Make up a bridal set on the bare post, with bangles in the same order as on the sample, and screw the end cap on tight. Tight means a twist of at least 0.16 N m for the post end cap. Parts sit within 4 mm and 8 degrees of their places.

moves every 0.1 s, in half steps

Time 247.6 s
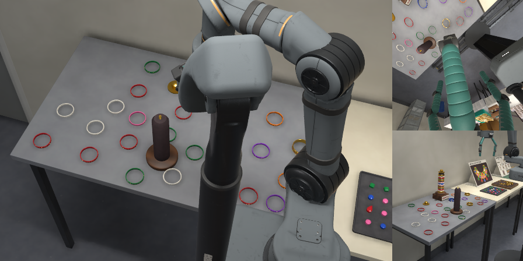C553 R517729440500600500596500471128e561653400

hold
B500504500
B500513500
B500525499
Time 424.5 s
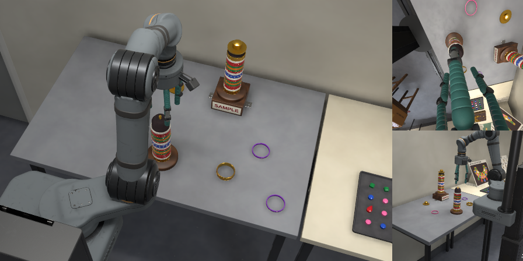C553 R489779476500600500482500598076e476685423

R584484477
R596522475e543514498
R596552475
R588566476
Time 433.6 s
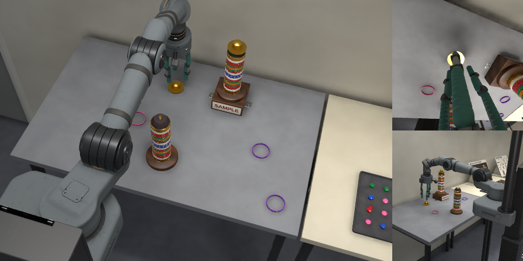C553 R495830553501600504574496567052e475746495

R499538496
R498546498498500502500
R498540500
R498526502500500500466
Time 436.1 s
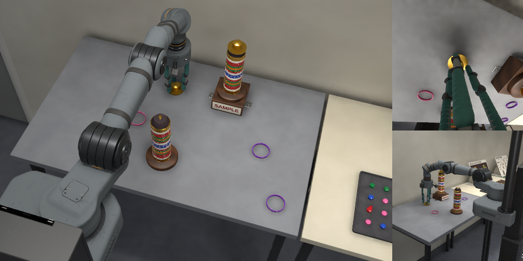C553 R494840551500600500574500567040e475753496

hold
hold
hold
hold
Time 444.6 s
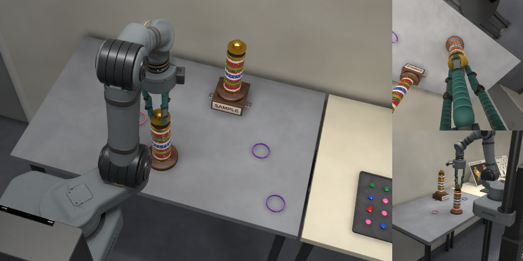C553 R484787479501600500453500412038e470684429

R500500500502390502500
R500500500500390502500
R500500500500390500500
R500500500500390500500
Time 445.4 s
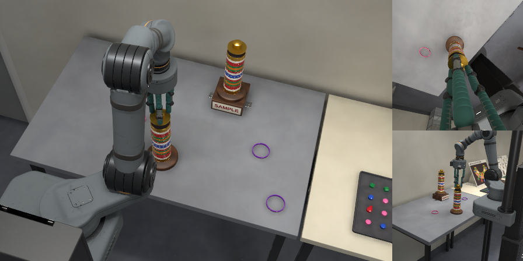C553 R484787479500600500592500461038e473685427

R500500500500390502500
R500500500500390500500
R500500500500390500500
R500500500500388500500
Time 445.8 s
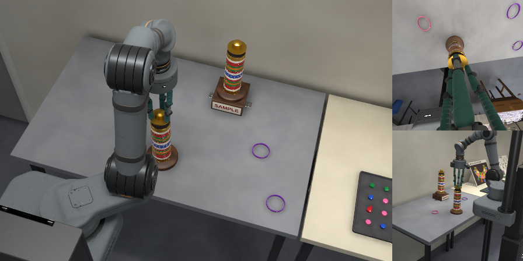C553 R484787479500600500591500541038e474686427

R500500500500388500500
R500500500500390500500
R500500500500390500500
R500500500500390500500
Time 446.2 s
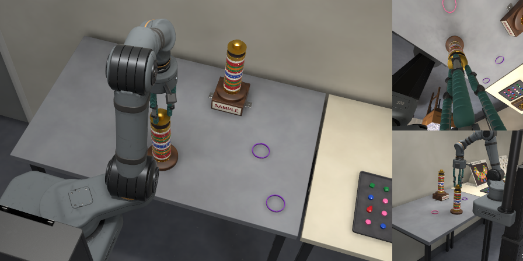C553 R484787479500600500531500595038e474686427

R500500500500390500500
R500500500500394500479
R500500500500422500500
R500498500500452500500
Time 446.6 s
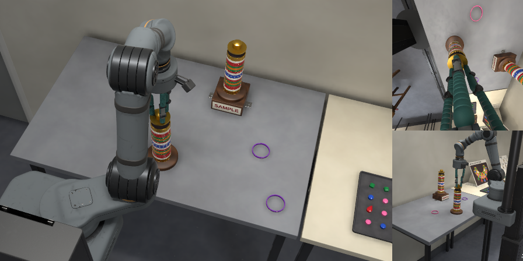C553 R484787478500600499466501594029e475686427

R500498500500478500500
hold
hold
hold
hold
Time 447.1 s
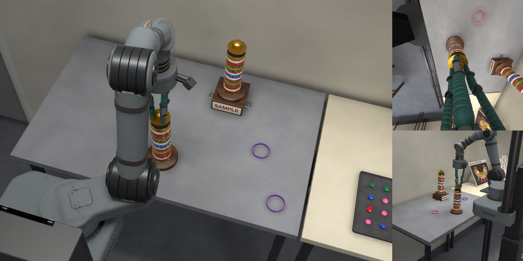C553 R484787478500600499460501592028e475686427

R500498500502524500500
R500498500502552500500
R500498502500580500500e505502497
R502498502500600500500
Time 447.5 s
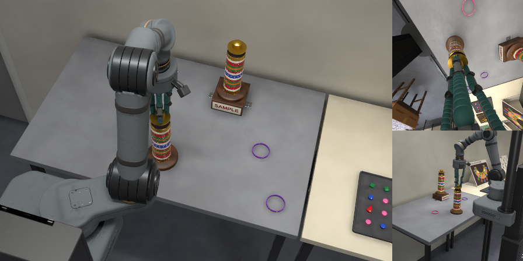C553 R484787478500600499504501600028e475686427

R502498500500608500500
R502498502500610500500
R502498502500612500500
R502498500500610500500
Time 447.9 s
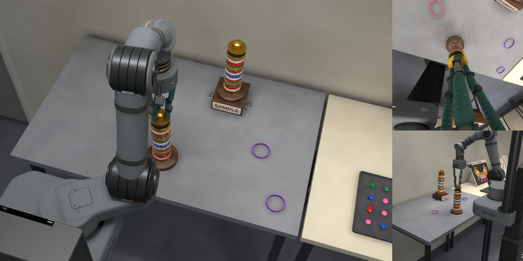C553 R484787478499600500576501565028e475686427

R502498500500610500500
R502498500500610500500
R502500500500610500500
R502500500500612500500
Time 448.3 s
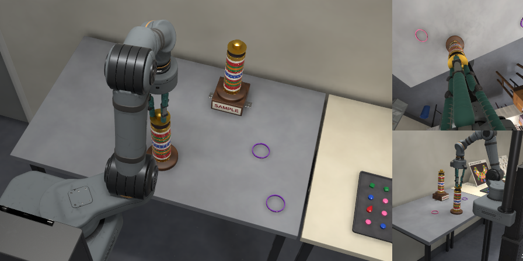C553 R484787478500600501599501488028e474685427

R502500500500612500500
R502500500500610500500
R502500500498610500500
R502500502498612500500
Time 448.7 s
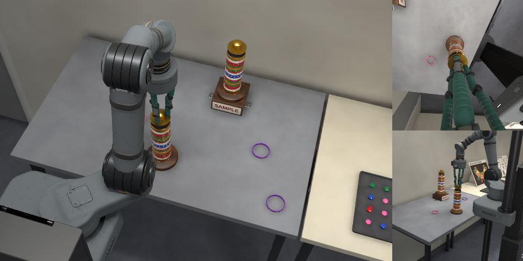C553 R484787478500600500558500419028e473685427

R502500502500612500500e498500502
R502500500500610500500
R502500500500610500500
R502500502498610500500
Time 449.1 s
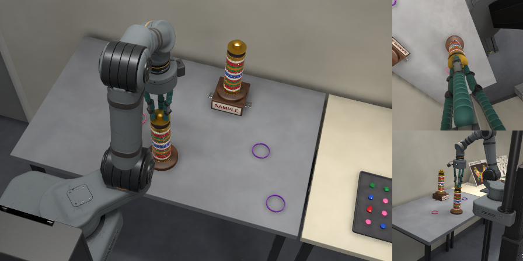C553 R484787478500600500479500402028e471685428

R502500502498612500500
R502500502500612500500
R502500502500610500500
R502500502500610500500e495500503
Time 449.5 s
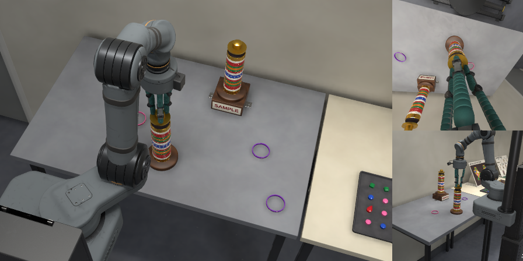C553 R484787478500600500419500441028e469684429

R502500502500610500500
R502500502500604500515
R502500502498578500511
R500500502498550500500
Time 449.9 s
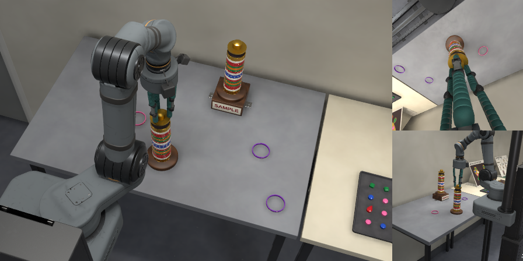C553 R484787479500600500401500513037e467684430

R496500499500524500500
hold
hold
hold
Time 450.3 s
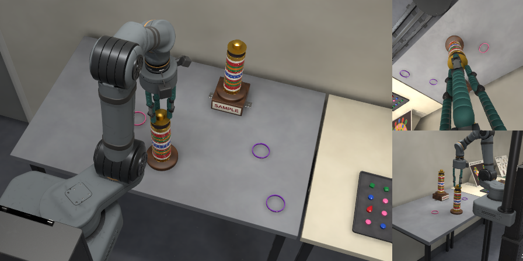C553 R484787479500600500402500520039e467684430

hold
hold
R500500500500476500500
R500500500500448500500
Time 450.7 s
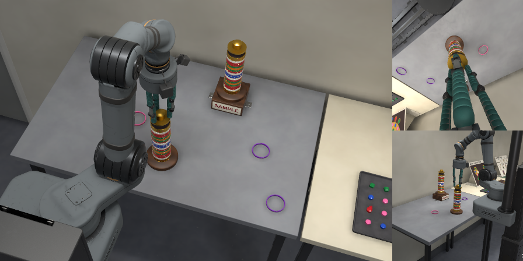C553 R484787479500600500400500507039e467684430

R502500500500420500500
R502500500500400500500
R500500500500392500500
R500500498500390500500
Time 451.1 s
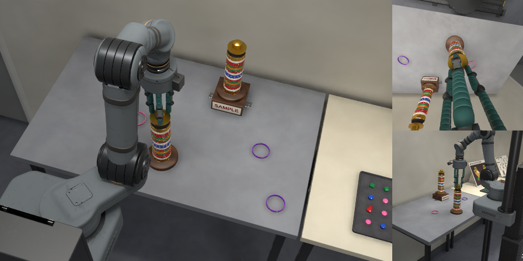C553 R484787479501600500421500438039e469684429

R500500500500390500500
R500500500500390500500
R500500500500390502500
R500500500500390502500
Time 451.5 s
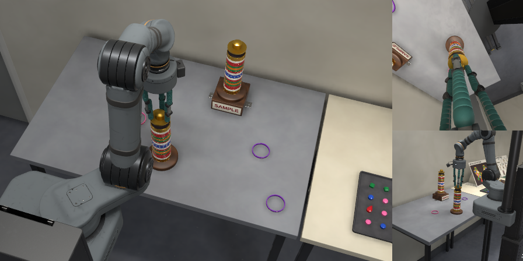C553 R484787479501600500492500400039e471685429

R500500500502390500500
R500500500502390500500
R500498500500390500500
R500500500500390500500
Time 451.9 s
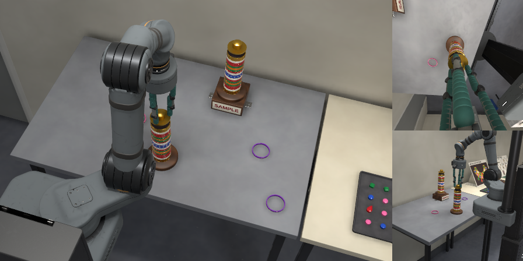C553 R484787479501600501568500427039e472685427

R500500500500390500500
R500500500500390502500
R500500500500390502500
R500500500500390500500
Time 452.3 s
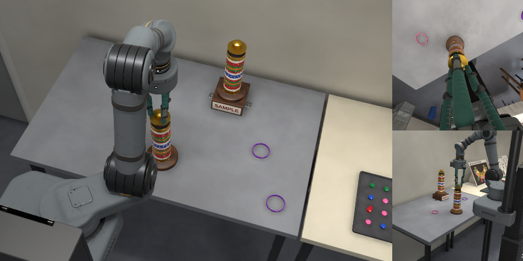C553 R484787479500600501600500500039e473685427

R500500500500390500500
R500500500500390500500
R500500500500390500500
R500500500500390500500
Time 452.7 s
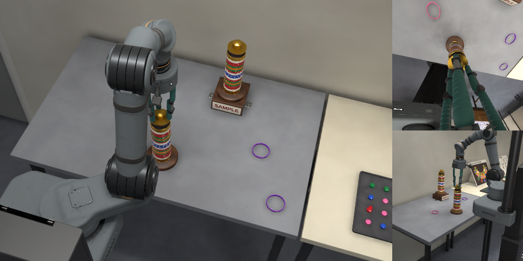C553 R484787479500600500568500573039e474686427

R500500500500390500500
R500500500500390500500
R500500500500390500500
R500500500500394500479
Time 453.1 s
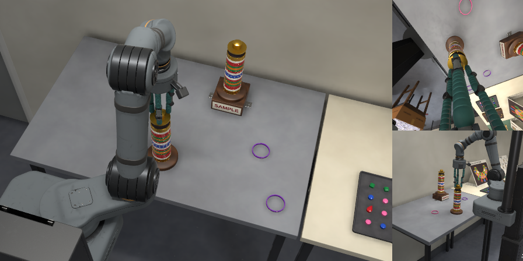C553 R484787479500600500492500600039e475686427

R500500500500422500500
R500500500500452500500
R500500500500478500500
hold
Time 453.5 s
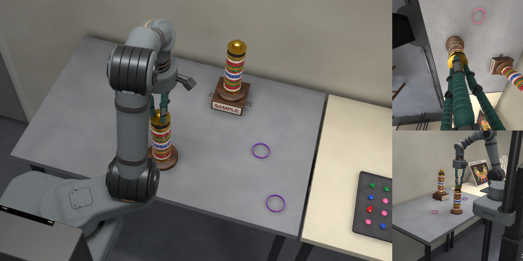C553 R484787479500600499462501592028e475686427

hold
R500500500500500500500
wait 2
R500500500500524500500
R500500500500552500500e505504495
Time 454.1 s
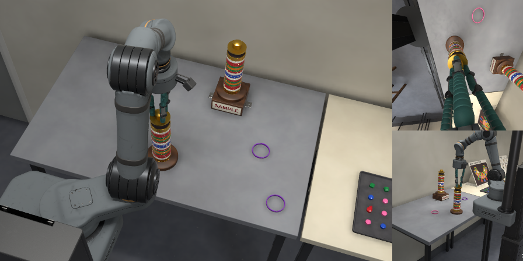C553 R484787479500600499468501595028e475686427

R500500500500580500500
R500500500500598500500
R500500500500608500500
R500500500500610500500
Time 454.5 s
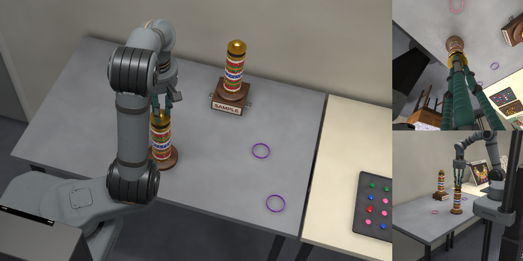C553 R484787478500600500535500594028e475687426

R500500502500612500500
R500500502500612500500
R500500502500610500500
R500500502500610500500
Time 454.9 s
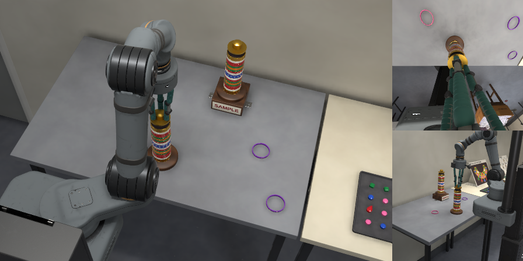C553 R484787478500600500593500537028e474686427

R500500502500610500500
R500500502500610500500
R500500502500610500500
R502500502500610500500
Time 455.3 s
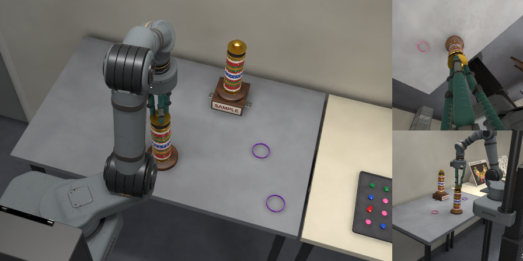C553 R484787478500600500590500457028e473685427

R502500502500610500500e500500502
R502500502500610500500
R502500502500610500500
R502500502500612500500
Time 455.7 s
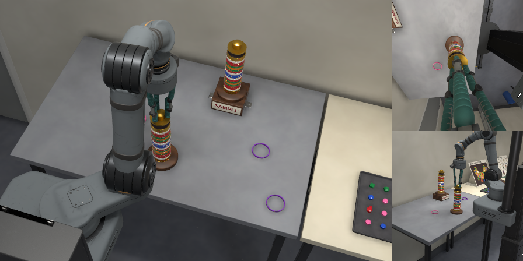C553 R484787478500600500530500405028e472685428

R502500502500612500500
R502500502500610500500
R502500502500610500500
R502500502500610500500
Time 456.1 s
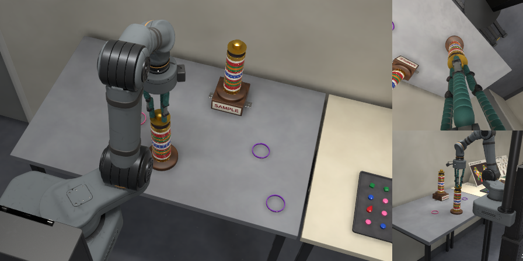C553 R484787478500600500450500413028e470684429

R502500500500610500500e497498504
R502500500500610500500
R502500500500610500500
R502500500498606500514
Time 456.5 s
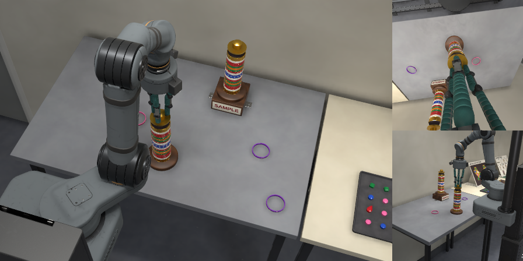C553 R484787478500600500403500478028e469684429

R502500500498580500511
R500500500500548500500
R498500500500522500500
hold
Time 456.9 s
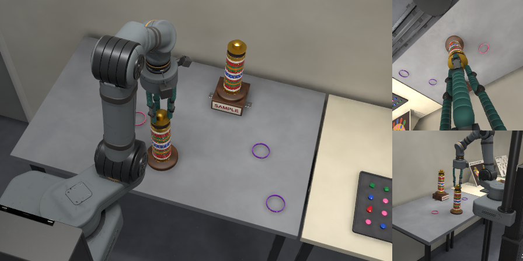C553 R484787479500600500402500519039e467684430

R500502500
hold
hold
hold
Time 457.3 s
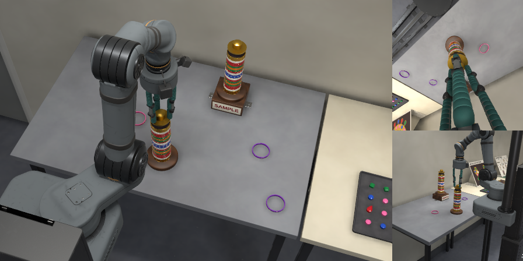C553 R484787479500600500402500519039e467684430

R500500500500476500500
R500500500500448500500
R500500500500420500500
R500498500500402500500
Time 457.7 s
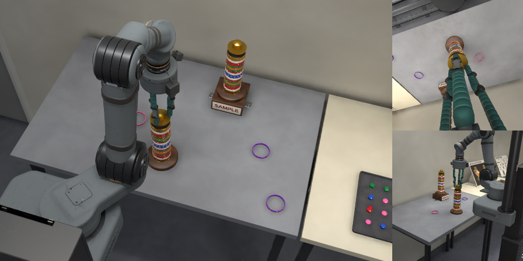C553 R484787479500600499403500475039e468684430

R500498500500392500500
R500500500502390500500e516504490
R500500500502390500500
R502500498500390500500
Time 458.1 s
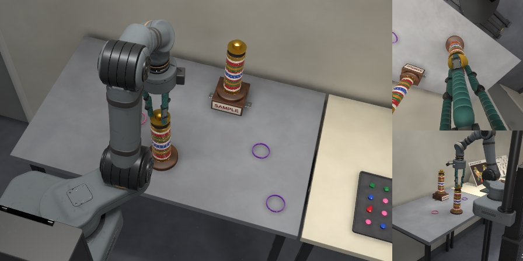C553 R484787479501600500444500417039e471684429

R500500500500390500500
R500500502500392502500
R500500500500392502500
R502500500500390500500
